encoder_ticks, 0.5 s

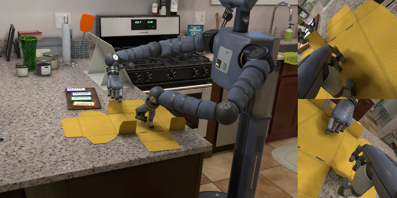R joints 71 33 -74 66 111 -66 -64, 609 -123 58, 2 10 -99, 6 99 10, 27, tips 16 18 106, 16 77 108, 6 43 74, -10 40 66, -21 39 59. L joints 56 34 -68 92 83 -60 -37, 510 49 -1, 2 -1 -100, -11 99 -1, 27, tips 16 -18 106, 16 -76 107, 6 -44 75, -10 -40 66, -22 -39 60. Torso joints 757. Base. Camera 1047 1561 735, -31 -88 -35, -95 31 6
2856,2426,1206,2802,3312,1299,1314,27,16,18,106,16,77,108,6,43,74,-10,40,66,-21,39,59,2687,2434,1269,3097,2997,1368,1631,27,16,-18,106,16,-76,107,6,-44,75,-10,-40,66,-22,-39,60,757,0,0,2048

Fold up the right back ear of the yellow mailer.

2875,2345,1176,2781,3298,1334,1371,26,16,20,105,16,77,108,6,43,74,-10,40,66,-21,39,59,2680,2428,1263,3084,2995,1370,1625,31,18,-16,107,15,-80,110,6,-44,75,-10,-40,66,-21,-39,60,755,0,0,2049
